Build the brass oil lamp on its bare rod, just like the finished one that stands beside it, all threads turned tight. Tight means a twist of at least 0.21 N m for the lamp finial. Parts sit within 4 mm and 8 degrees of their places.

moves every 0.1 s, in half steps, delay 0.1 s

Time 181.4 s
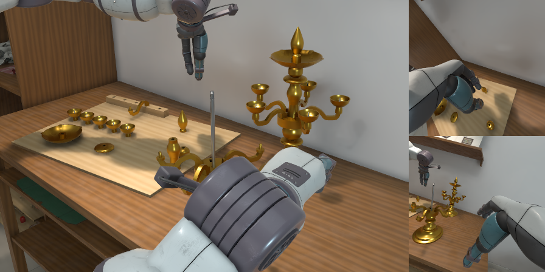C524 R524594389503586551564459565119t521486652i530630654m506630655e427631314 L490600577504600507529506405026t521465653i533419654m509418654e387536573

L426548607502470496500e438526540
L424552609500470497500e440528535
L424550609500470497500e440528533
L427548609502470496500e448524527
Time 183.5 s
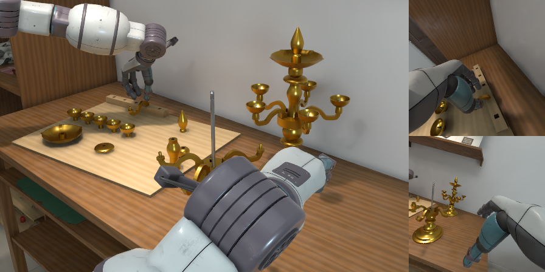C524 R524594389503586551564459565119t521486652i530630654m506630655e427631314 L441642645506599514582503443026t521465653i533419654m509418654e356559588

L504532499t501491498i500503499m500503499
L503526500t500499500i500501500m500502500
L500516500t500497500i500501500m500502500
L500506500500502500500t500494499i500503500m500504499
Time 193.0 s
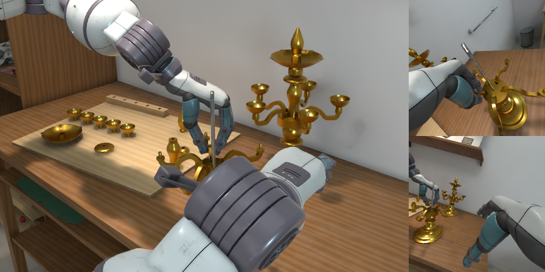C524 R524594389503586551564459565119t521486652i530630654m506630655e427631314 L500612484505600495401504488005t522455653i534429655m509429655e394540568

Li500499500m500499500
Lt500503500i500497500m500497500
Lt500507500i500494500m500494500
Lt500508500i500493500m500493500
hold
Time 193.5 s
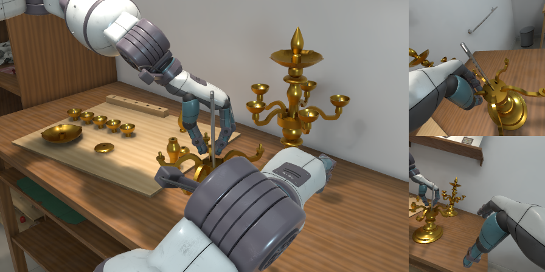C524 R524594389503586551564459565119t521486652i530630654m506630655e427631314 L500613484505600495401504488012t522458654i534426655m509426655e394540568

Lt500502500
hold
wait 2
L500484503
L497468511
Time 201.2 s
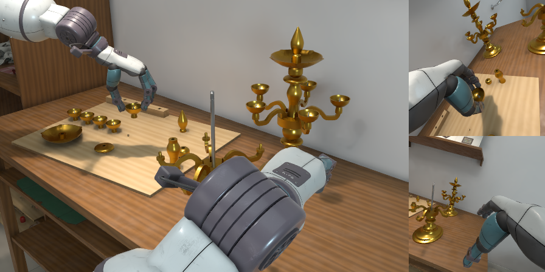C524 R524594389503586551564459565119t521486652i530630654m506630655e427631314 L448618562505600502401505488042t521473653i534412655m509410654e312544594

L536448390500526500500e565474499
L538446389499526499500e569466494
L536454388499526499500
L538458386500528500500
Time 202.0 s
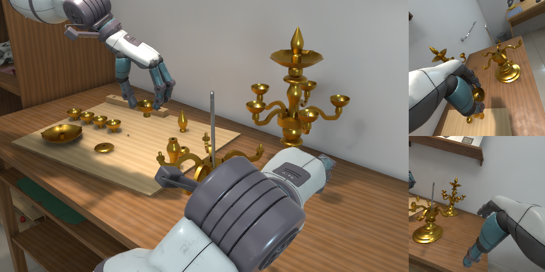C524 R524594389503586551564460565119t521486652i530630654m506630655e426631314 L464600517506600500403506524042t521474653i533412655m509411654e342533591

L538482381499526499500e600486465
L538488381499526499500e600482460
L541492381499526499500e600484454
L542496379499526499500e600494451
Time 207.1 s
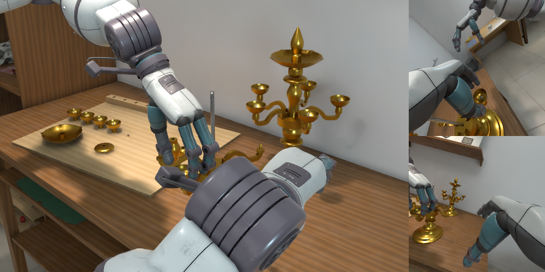C524 R524594389503586551564459565119t521486652i530630654m506630655e427631314 L488602447509600499429507570061t521483654i534401655m509401655e401532560

L467492579499480501500e438492554
L457508608499472501500e419502566
L452512626499466501500e401506576
L449512629499466501500e395504570
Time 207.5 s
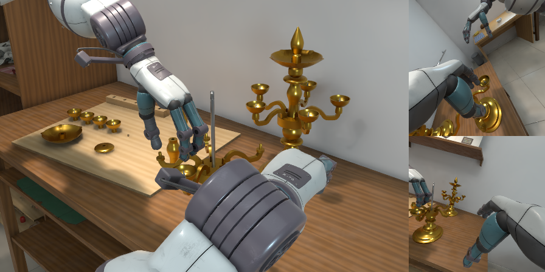C524 R524594389503586551564459565119t521486652i530630654m506630655e427631314 L481601464509600499419508558062t521483654i534401655m509401655e390530569

L446514629500464503500e391510566
L449512629501464501500e390510558
L449516629500464503500e391518551
L449522632500466503500e389520546
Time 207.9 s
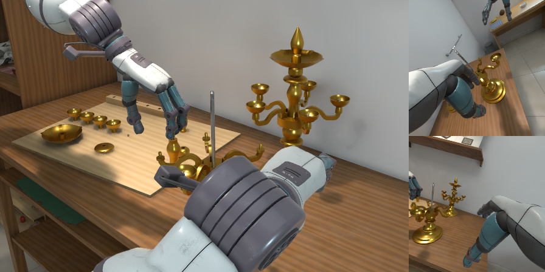C524 R524594389503586551564459565119t521486652i530630654m506630655e426631314 L470603490508600500407508536062t521483654i534401655m509401655e368532583

L450518630500466503500e386516540
L451516630501464501500e390512530
L448526628500464503500e392522526
L448528628500464503500e391526522
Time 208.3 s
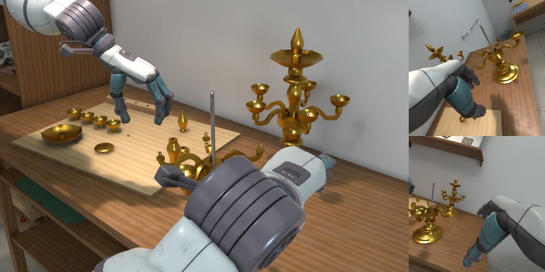C524 R524594389503586551564459565119t521486652i530630654m506630655e426631314 L459607516507600501401507512062t521483654i534401655m509401655e345536591

L451526628500464503500e398526515
L451530628501464501500e399522511
L451536628501464501500e408524505
L451534628500464500500e409520501
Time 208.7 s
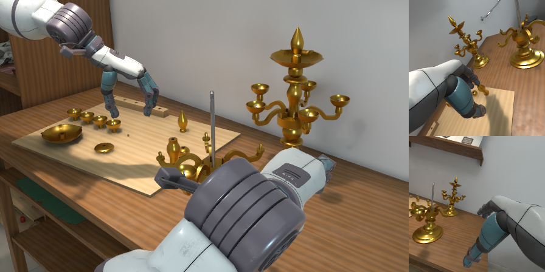C524 R524594389503586551564459565119t521486652i530630654m506630655e426631314 L449613542505600502401506488062t521483654i534401655m509401655e323541594

L451540628499464501500e419524497
L452540626500464503500e427522496
L452540626501464501500e435518493
L451544625500466500500e439516492
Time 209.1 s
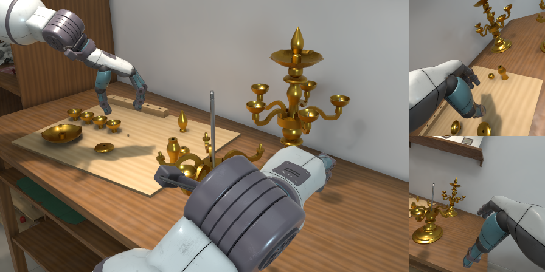C524 R524594389503586551564459565119t521486652i530630654m506630655e427631314 L439621567504600502407504463062t521483654i534401655m509401655e306546594

L451544625500466500500e442516492
L451542625500464500500e451514492
L454542622500464500500e465512492
L455546615500466503500e473508495
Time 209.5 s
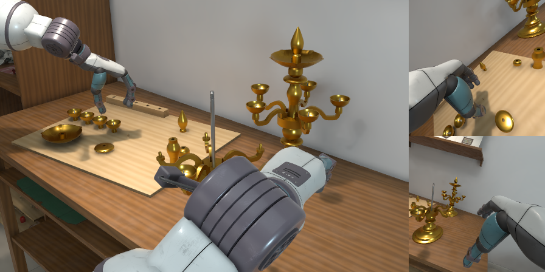C524 R524594389503586551564459565119t521486652i530630654m506630655e427631314 L428630592504600502419504442062t521483654i534401655m509401655e294549592

L466554588501474501500
L477564560501484501500
L491558528501492499500
L498546510
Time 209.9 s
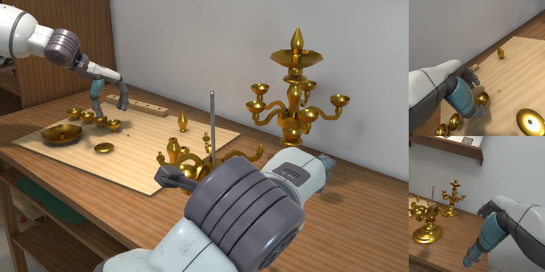C524 R524594389503586551564459565119t521486652i530630654m506630655e427631314 L422641609503600502429503429062t521483654i534401655m509401655e291551591

L501526499
hold
hold
L499500499
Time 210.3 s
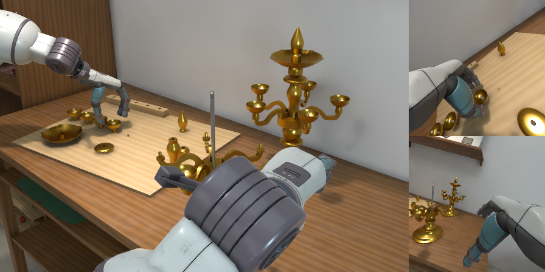C524 R524594389503586551564459565119t521486652i530630654m506630655e427631314 L422646609503600502430504429062t521483654i534401655m509401655e292553592

hold
hold
L503510500t500498500i500502500m501502500
L504520502i500501500m500501500
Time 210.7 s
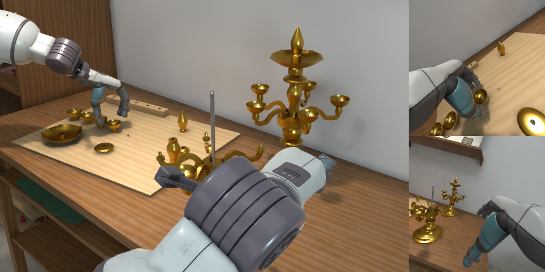C524 R524594389503586551564459565119t521486652i530630654m506630655e427631314 L422646609503600502430504429062t521483654i534401655m509401655e292553592

L503526500500500503500t500494499i500503499m500503499
L500522500t500497500m500502500
L501512499t500497500i500502500m500502500
Lt500495500i500504500m500504500
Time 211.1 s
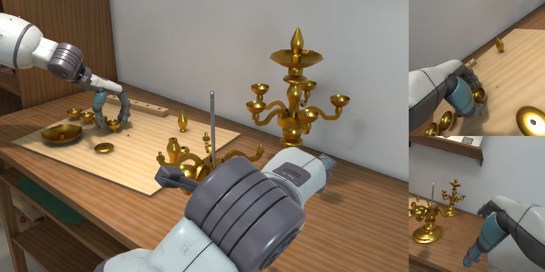C524 R524594389503586551564459565119t521486652i530630654m506630655e427631314 L422650609502600502430503429054t522479653i534404654m509404654e294554592

Lt500501500i500501500m500501500
Lt500499500i500501500m500501500
Lt500497500i500503500m500504500
Li500505500m500505500
Lt500495500i500505500m500505500
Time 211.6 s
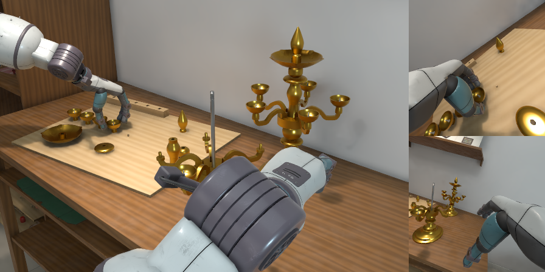C524 R524594389503586551564459565119t521486652i530630654m506630655e427631314 L422650609502600502430503429050t522477653i534406655m509407655e295554592

Lt499500500i500505500m500505500
Lt500498500i500501500m500501500
Lt500494499i500502500m500502499
Lt501488498i499502499m500503498
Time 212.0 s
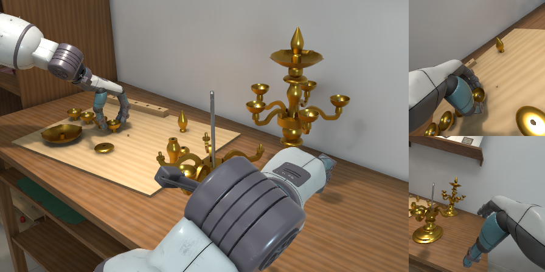C524 R524594389503586551564459565119t521486652i530630654m506630655e427631314 L422650609502600502430503429045t521476654i534411655m509411655e294554592

Lt501488498i499504499
Lt501488498i499506499m500506499
Lt501489498
L500490500
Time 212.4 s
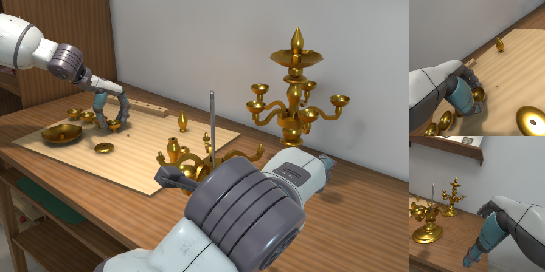C524 R524594389503586551564459565119t521486652i530630654m506630655e427631314 L422650609502600502430503429042t522473653i533410655m509411654e294554592

L500480500
L500468500
L500466500
L500474500
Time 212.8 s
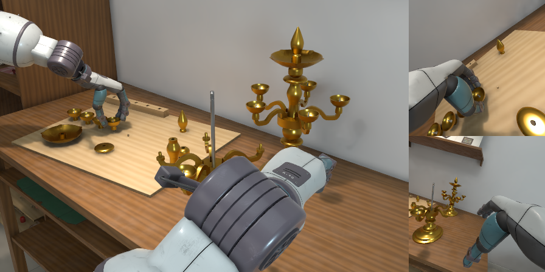C524 R524594389503586551564459565119t521486652i530630654m506630655e427631314 L422647609502600502430503429042t522473653i533410655m509411655e293554592

hold
hold
hold
hold
L503486497
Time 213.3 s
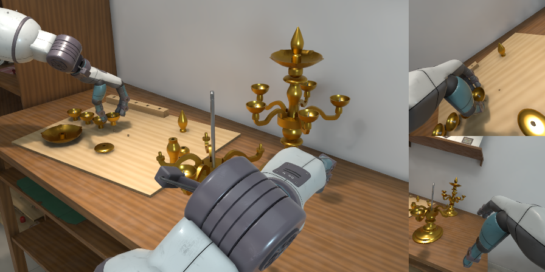C524 R524594389503586551564459565119t521486652i530630654m506630655e427631314 L422644609502600502430503429042t522473653i533410655m509411655e292553592

L507472490e500490500
L525464471e517488503
L546466447e539484509
L565468424e562488513
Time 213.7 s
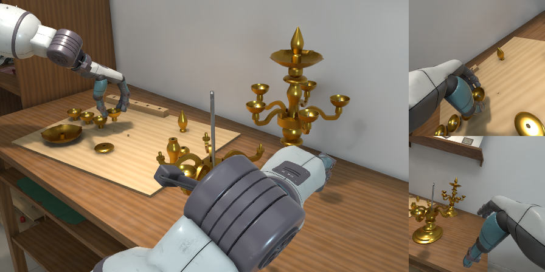C524 R524594389503586551564459565119t521486652i530630654m506630655e426630314 L425639606502600502430503429042t522473653i533410655m509411655e293552592

L577464413e580492512
L583458407e587484510
L578466406e593486508
L577462407e595486503
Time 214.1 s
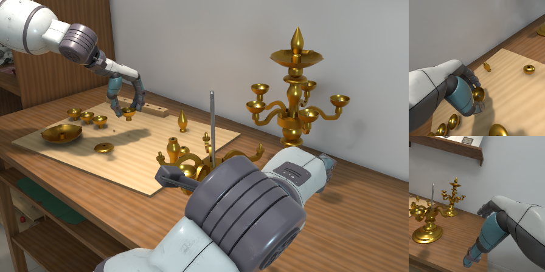C524 R524594389503586551564460565119t521486652i530630654m506630655e427631314 L440632588502600502430503429042t522473653i533410655m509411655e308549594

L578460408e599484499
L578462408e605482494
L580464407e606482490
L580460407e606480484
